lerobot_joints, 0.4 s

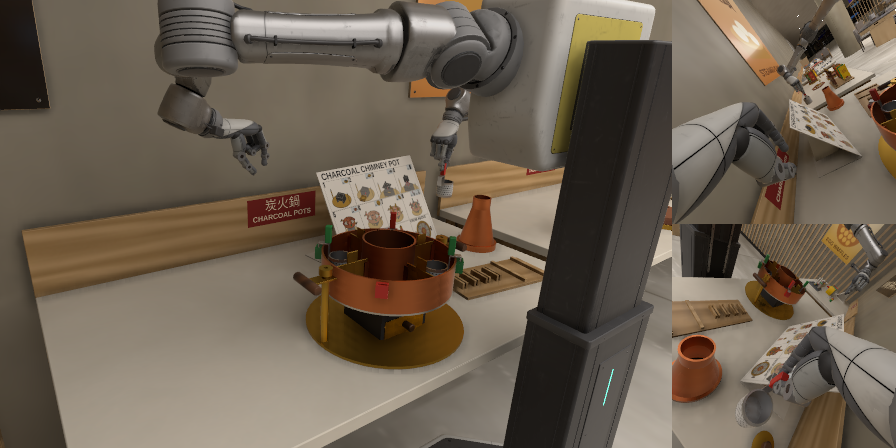R joints 58 66 -78 72 -50 71 74, 579 -327 241, 1 -1 -100, -32 95 -1, 0, tips 17 40 134, 17 63 135, 7 48 69, -11 46 61. L joints 40 87 -51 100 153 -51 -84, 543 359 322, 10 -41 -91, -23 88 -42, 10, tips 15 -32 135, 17 -69 135, 7 -47 80, -11 -44 71. Torso joints 862. Base. Camera -474 844 577, 77 -54 -34, -57 -82 3
{"right_j1.pos": 57.8, "right_j2.pos": 66.3, "right_j3.pos": -77.6, "right_j4.pos": 72.0, "right_j5.pos": -50.0, "right_j6.pos": 71.3, "right_j7.pos": 73.8, "right_grip.pos": 0, "right_thumb_x.pos": 16.8, "right_thumb_y.pos": 39.7, "right_thumb_z.pos": 133.9, "right_index_x.pos": 17.2, "right_index_y.pos": 62.9, "right_index_z.pos": 135.0, "right_middle_x.pos": 7.0, "right_middle_y.pos": 48.0, "right_middle_z.pos": 68.7, "right_ring_x.pos": -11.0, "right_ring_y.pos": 45.7, "right_ring_z.pos": 60.5, "left_j1.pos": 39.9, "left_j2.pos": 86.6, "left_j3.pos": -50.7, "left_j4.pos": 99.5, "left_j5.pos": 153.2, "left_j6.pos": -51.4, "left_j7.pos": -84.3, "left_grip.pos": 9, "left_thumb_x.pos": 15.5, "left_thumb_y.pos": -32.0, "left_thumb_z.pos": 134.6, "left_index_x.pos": 16.7, "left_index_y.pos": -69.0, "left_index_z.pos": 135.2, "left_middle_x.pos": 6.7, "left_middle_y.pos": -46.7, "left_middle_z.pos": 80.0, "left_ring_x.pos": -11.0, "left_ring_y.pos": -43.7, "left_ring_z.pos": 71.4, "t1.pos": 861.7, "forward.pos": 0.0, "left.pos": 0.0, "turn_left.pos": 0.0}

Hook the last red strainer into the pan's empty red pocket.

{"right_j1.pos": 63.1, "right_j2.pos": 70.6, "right_j3.pos": -76.3, "right_j4.pos": 87.7, "right_j5.pos": -51.5, "right_j6.pos": 71.6, "right_j7.pos": 84.5, "right_grip.pos": 0, "right_thumb_x.pos": 21.8, "right_thumb_y.pos": 76.8, "right_thumb_z.pos": 114.8, "right_index_x.pos": 24.1, "right_index_y.pos": 26.8, "right_index_z.pos": 115.2, "right_middle_x.pos": 6.9, "right_middle_y.pos": 48.1, "right_middle_z.pos": 68.3, "right_ring_x.pos": -10.9, "right_ring_y.pos": 46.3, "right_ring_z.pos": 60.0, "left_j1.pos": 39.9, "left_j2.pos": 86.6, "left_j3.pos": -50.7, "left_j4.pos": 99.5, "left_j5.pos": 153.1, "left_j6.pos": -51.3, "left_j7.pos": -84.3, "left_grip.pos": 9, "left_thumb_x.pos": 15.6, "left_thumb_y.pos": -32.1, "left_thumb_z.pos": 134.6, "left_index_x.pos": 16.6, "left_index_y.pos": -68.7, "left_index_z.pos": 135.2, "left_middle_x.pos": 6.6, "left_middle_y.pos": -46.8, "left_middle_z.pos": 80.2, "left_ring_x.pos": -11.0, "left_ring_y.pos": -43.7, "left_ring_z.pos": 71.5, "t1.pos": 861.7, "forward.pos": -0.1, "left.pos": 0.2, "turn_left.pos": 0.0}
